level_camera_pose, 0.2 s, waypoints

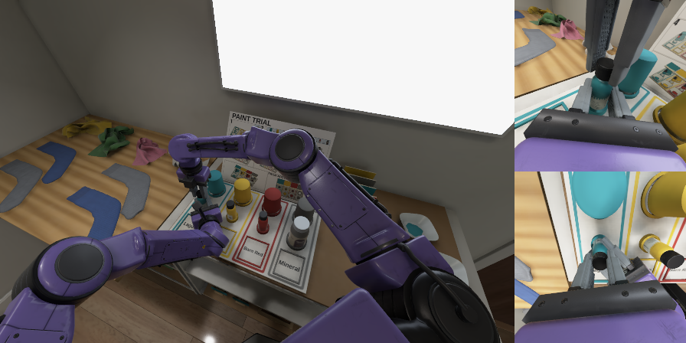R -207 568 460, 0 100 0, 98 0 -21, 26. L -209 616 463, -38 24 89, 92 0 39, 32. Base. Camera 679, 0 70 71, 100 0 0
R448642365500600500598500479026 L448654366462524589592500539032 B500500500

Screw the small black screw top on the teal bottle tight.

R448642365500600500567500426016 L448654366462524589592501539025
